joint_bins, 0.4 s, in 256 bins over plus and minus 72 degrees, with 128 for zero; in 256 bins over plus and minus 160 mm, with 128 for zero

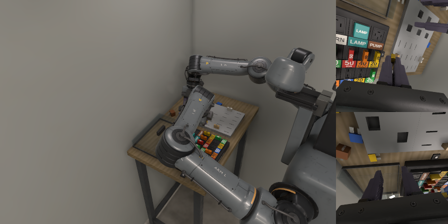R joints 109 11 -131 42 -69 61 20, 651 -169 95, -11 38 -92, -96 -27 0, 41. L joints 113 12 -103 93 -51 14 14, 518 -109 133, 18 -46 -87, 21 -85 49, 8. Torso joints 378. Base. Camera 21 652 948, 53 -55 -64, -76 -65 -7

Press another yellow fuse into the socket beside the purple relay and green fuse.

120 106 112 108 133 118 143 120 139 103 120 121 100 155 120 0 128 128 128 128
